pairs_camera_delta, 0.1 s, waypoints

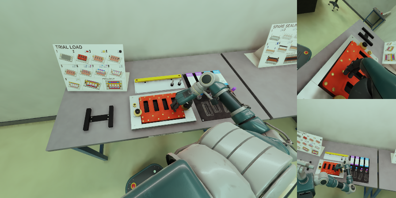R 187 53 686, 1 56 83, -97 20 -12, 68, tips 21 0 124, 23 82 125, 6 82 125, -9 40 66, -21 39 60. Base. Head -30 56. Camera 1541, 0 -56 -83

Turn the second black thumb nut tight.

position x=-9 y=-12 z=+6 rotation rx=+0.1 ry=-0.3 rz=+0.0 grip=-17 thumb thumb_x=-5 thumb_y=+18 thumb_z=+0 index index_x=+1 index_y=+0 index_z=+0 middle middle_x=+1 middle_y=+0 middle_z=+0 ring ring_x=+0 ring_y=-1 ring_z=-1 little little_x=+0 little_y=-1 little_z=+0 | base forward=+0 left=+0 turn_left=+0.0 | head pan=+0.2 tilt=-0.1
